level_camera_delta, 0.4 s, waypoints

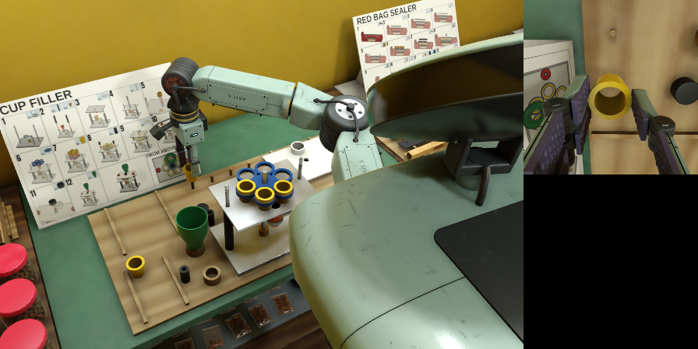R -164 775 889, 0 100 0, 49 0 -87, 37. Base. Camera 864, 1 67 74, 100 -2 0

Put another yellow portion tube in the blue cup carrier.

R589376442500473500496
